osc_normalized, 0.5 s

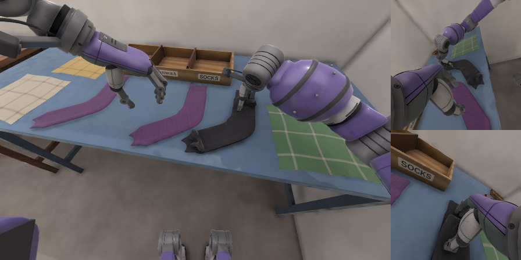R 598 -189 17, 0 1 -100, 90 -44 0, 76, tips 15 1 125, 21 92 125, 4 91 125, -13 92 122. L 438 121 162, 0 0 -100, -32 95 0, 50, tips 15 -14 124, 21 -79 125, 4 -79 125, -12 -79 122. Base. Head 0 54. Camera 196 0 373, 59 0 -81, 0 -100 0

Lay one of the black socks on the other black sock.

[0.046, 0.000, -0.009, 0.000, 0.000, 0.000, -1.00, 0.002, -0.062, -0.007, 0.001, 0.045, 0.001, -0.001, 0.063, 0.000, -0.001, 0.041, 0.001, 0.000, 0.000, 0.000, 0.000, 0.000, 0.000, -0.04, 0.000, 0.000, 0.000, 0.000, 0.000, 0.000, 0.000, 0.000, 0.000, 0.000, 0.000, 0.000, 0.000, 0.000, 0.000, 0.000, 0.000]
